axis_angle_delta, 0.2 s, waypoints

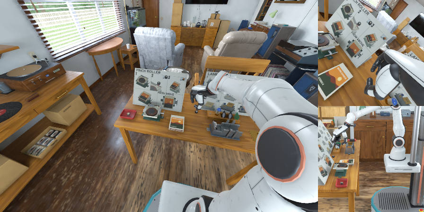R 619 57 141, 0 1 -100, 94 35 1, 12, tips 24 43 155, 25 91 157, 9 62 105, -14 57 94, -30 56 84. Camera 22 174 658, 71 15 -68, 21 -98 0

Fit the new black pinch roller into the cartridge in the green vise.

position: 7.4 -3.8 -8.1; rotation: -0.79 0.16 -0.59 0.9; gripper: 1.3; thumb: 0.0 -0.1 0.0; index: 0.0 -0.1 0.0; middle: 0.0 0.1 0.0; ring: 0.0 0.0 0.0; little: 0.0 0.0 0.0
